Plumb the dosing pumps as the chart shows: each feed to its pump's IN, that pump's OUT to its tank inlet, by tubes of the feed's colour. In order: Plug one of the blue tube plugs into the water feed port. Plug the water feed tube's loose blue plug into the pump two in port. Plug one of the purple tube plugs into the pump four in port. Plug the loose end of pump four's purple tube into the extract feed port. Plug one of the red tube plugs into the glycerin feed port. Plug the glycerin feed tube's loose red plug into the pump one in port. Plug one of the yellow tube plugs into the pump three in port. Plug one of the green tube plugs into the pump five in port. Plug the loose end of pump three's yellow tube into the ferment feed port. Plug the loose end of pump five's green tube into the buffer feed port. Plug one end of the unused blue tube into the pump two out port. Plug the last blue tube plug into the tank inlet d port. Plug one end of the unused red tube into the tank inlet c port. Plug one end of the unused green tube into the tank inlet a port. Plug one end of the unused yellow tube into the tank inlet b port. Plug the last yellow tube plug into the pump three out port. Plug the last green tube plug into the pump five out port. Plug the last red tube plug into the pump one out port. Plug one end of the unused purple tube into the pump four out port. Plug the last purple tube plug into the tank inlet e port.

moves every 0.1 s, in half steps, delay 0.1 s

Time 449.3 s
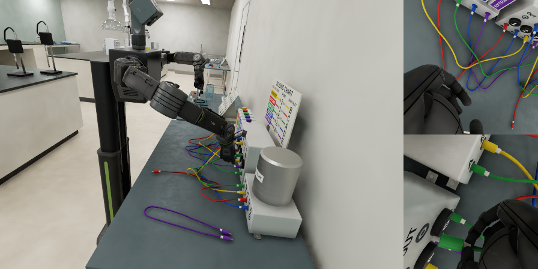C524 R548622467541550577496585447000t515531591i517545592m506538553r491536547l482535543e476544409 L498565577468532411456412485011t514477591i514444592m506463562r491467555l482467550e434535649

R519496499
R516492501
R511490505
R510486507t500507496i500492495
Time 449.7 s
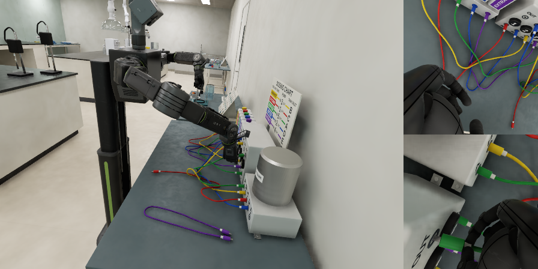C524 R551622467541550576495585447000t515531591i517545592m506538553r491536547l482535543e478545411 L498565577468532411456412485011t514477591i514444592m506463562r491467555l482467550e434535649

R513486508t501509496i501491495
Rt501510495i501490494
Rt502511494i503489493
R508496501t502512493i503488492
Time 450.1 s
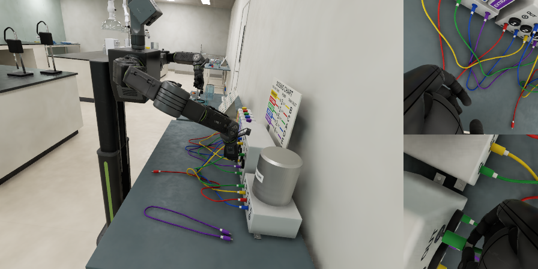C524 R552620468541550576495585447000t514531591i516545592m506538553r491536547l482535543e479545412 L497565577468532411456412485011t514477591i514444592m506463562r491467555l482467550e434535649

Rt502513493
hold
hold
R511500502
R516500501
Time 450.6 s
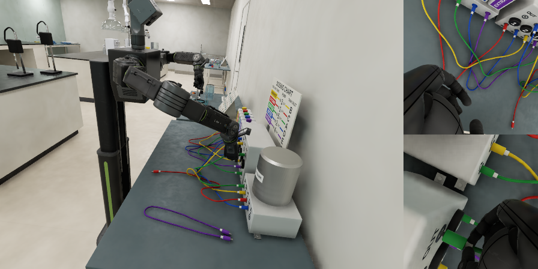C524 R552620468541550576495585447000t514531590i516545592m506538553r491536547l482535543e479545412 L497565577468532411456412485011t514477591i514444592m506463562r491467555l482467550e434535649

R522500499
R526498499
R529498496
R526500499
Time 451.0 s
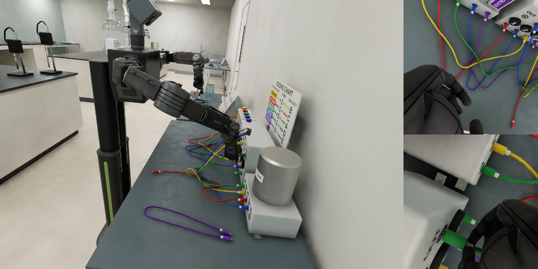C524 R553620468541550576495585447000t514532590i516545592m506538553r491536547l482535543e480545413 L497565577468532411455412485011t514477591i514444592m506463562r491467555l482467550e434535649

hold
hold
hold
R515500497
